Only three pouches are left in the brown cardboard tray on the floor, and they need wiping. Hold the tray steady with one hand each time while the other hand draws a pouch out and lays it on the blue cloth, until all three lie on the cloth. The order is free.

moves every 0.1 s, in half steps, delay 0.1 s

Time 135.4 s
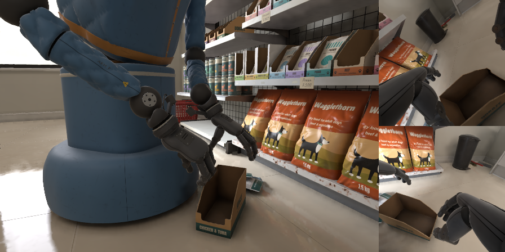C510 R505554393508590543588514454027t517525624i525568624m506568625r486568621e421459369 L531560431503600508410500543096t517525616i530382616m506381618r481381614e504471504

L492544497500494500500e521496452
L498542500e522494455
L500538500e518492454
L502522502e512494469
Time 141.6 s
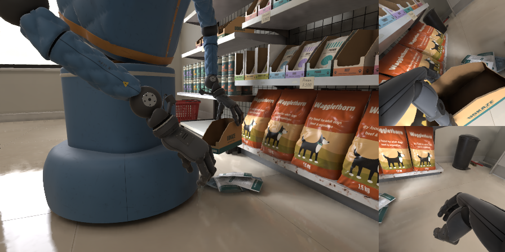C510 R505554393508590543588514454027t517525624i525568624m506568625r486568621e421459369 L547546536505600507426499567096t518515621i529391622m506399625r483399621e528427578

L490544577500504500500
L490566559500504500500e492558471
L495582540
L497578526500502500500
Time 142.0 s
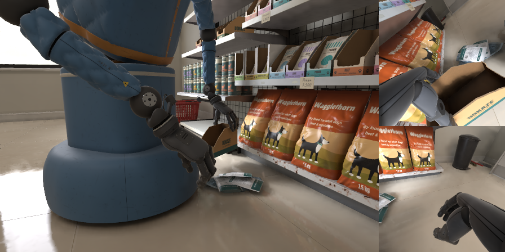C510 R505554393508590543588514454027t517525624i525568624m506568625r486568621e421459368 L545560552506600506429500570096t518515621i529391622m506399625r483399621e525437573

L495566520
L500544512
L499524504
L499510504t500481505i500507503r499503501
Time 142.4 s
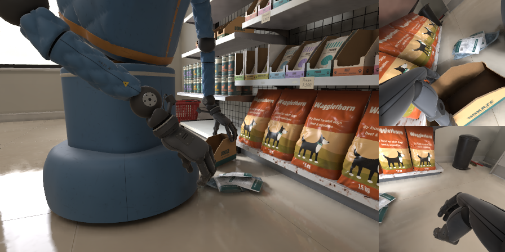C510 R505554393508590543588514454027t517525624i525568624m506568625r486568621e421459368 L545571554505600506429499570096t518515621i529391622m506399625r483399621e523447565

L500506502
hold
Li500508503r499502500
hold
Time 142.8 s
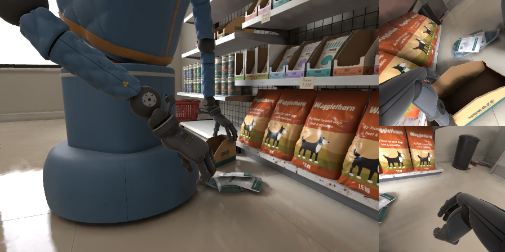C510 R505554393508590543588514454027t517525624i525568624m506568625r486568621e421459369 L545572554505600507429499570096t517515621i529391622m506399625r483399621e523449563

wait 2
Li500507502r499503501
L500498500500500500500
Li500507503r499502501
hold
Li500507502r499501500
L500498500500500500500
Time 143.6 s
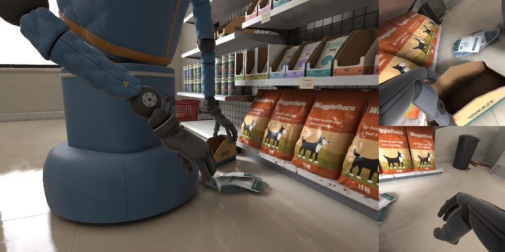C510 R505554393508590543588514454027t517525624i525568624m506568625r486568621e421459369 L545572554504600507429498570096t517515621i529391622m506399625r483398622e523448563

Li500506502m500508500r499502500
Li501505502r499503501
Li501505502r499504501
Lt500484504i501505502r499503501
Lt500493502i500503501m500504500r500501500
Lt500501500i500501500m500499500r500499500
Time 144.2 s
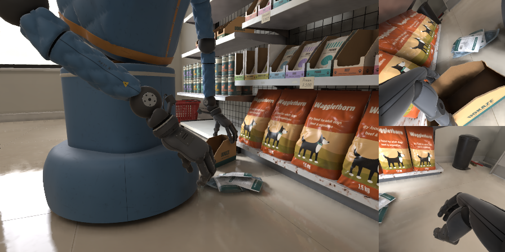C510 R505554393508590543588514454027t517525624i525568624m506568625r486568621e421459369 L545572555504600507429498570096t517513622i529391622m506398624r482398621e523448563

Lt500502499i500500499
Lt500502499i500498498m500498500r500498500
Lt500502499i500497498m500498500r500497500
Lt500504499i501495498m500496500r500496499
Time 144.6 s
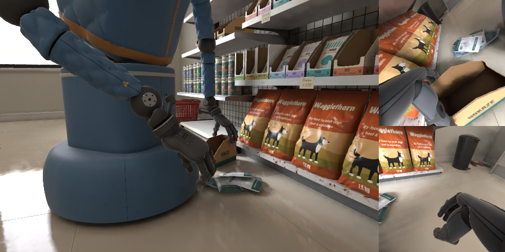C510 R505554393508590543588514454027t517525624i525568624m506568625r486568621e421459369 L545572554504600507429498570096t517516620i530390621m506396624r482395621e523449563

Lt500508496i501491495m500488495r499489495
Lt500508496i501491495m500487494r499491495
Li501495497r499491494
L500496500i500500499m500496497
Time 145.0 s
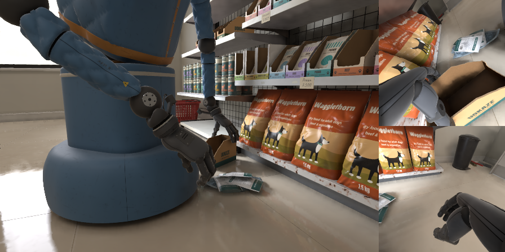C510 R505554393508590543588514454027t517525624i525568624m506568625r486568621e421459369 L545572554504600507429498570096t517525617i531381616m506383619r481385616e523449563

L498482502500500498500i500502501
L496462501t500499500
L496440499498502498500t500499500r500499500
L495420495
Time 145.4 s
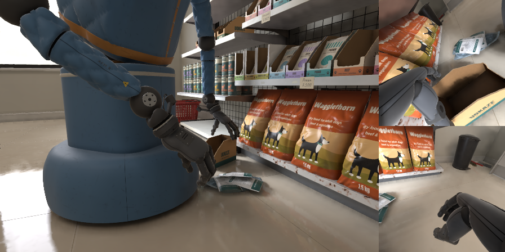C510 R505554393508590543588514454027t517525624i525568624m506568625r486568621e421459369 L545565555505600507429499571096t517524616i530383617m506382618r481382614e523441570

L487412488
L481414479500500500500
L475416474e520428533
L473418472e527434524
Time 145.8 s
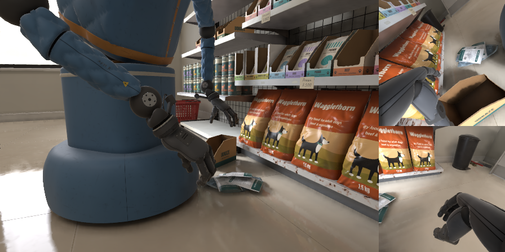C510 R505554393508590543588514454027t517525624i525568624m506568625r486568621e421459369 L542549552506600507429499571096t517524616i530383617m506382618r481382614e525427579

L475432474
L481448479
L489468488
hold
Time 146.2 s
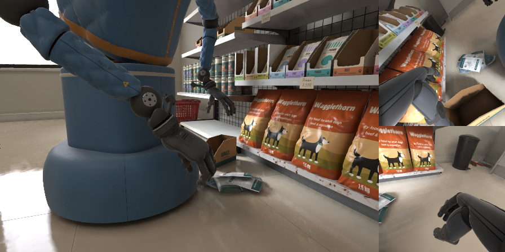C510 R505554393508590543588514454027t517525624i525568624m506568625r486568621e421459368 L537535547506600507429499571096t517524616i530383617m506382618r481382614e530414583

hold
L498498500
hold
hold
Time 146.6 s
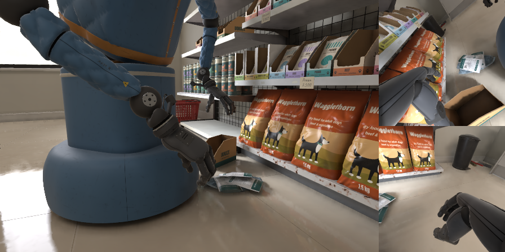C510 R505554393508590543588514454027t517525624i525568624m506568625r486568621e421459368 L537535547506600507429499571096t517524616i530383617m506382618r481382614e530414583

L498498500
hold
hold
hold
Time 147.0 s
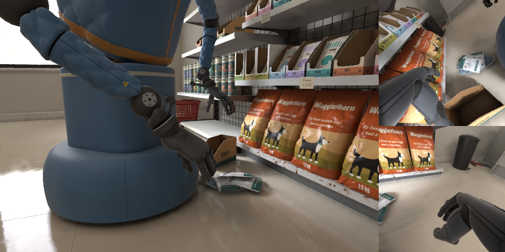C510 R505554393508590543588514454027t517525624i525568624m506568625r486568621e421459368 L537535547506600506429499571096t517524616i530383617m506382618r481382614e530414583

hold
hold
hold
hold
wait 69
done
